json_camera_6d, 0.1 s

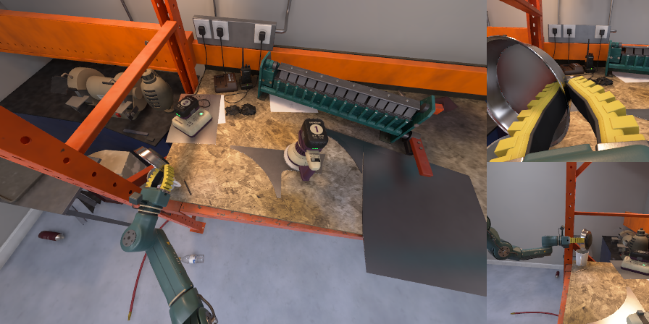R -268 14 572, 17 -91 39, 94 3 -34, 0. Base. Head 10 62. Camera 896, 0 -47 -88
{"arm": {"position": [-0.268, 0.014, 0.572], "rotation": [-0.296, -0.423, -0.857, 0.940, 0.033, -0.341], "gripper": 0.000}, "base": [0.000, 0.000, 0.000], "head": [0.176, 1.084]}

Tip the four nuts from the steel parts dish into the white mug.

{"arm": {"position": [-0.243, -0.001, 0.574], "rotation": [-0.174, -0.560, -0.810, 0.977, 0.006, -0.214], "gripper": 0.000}, "base": [0.000, 0.000, 0.000], "head": [0.176, 1.084]}
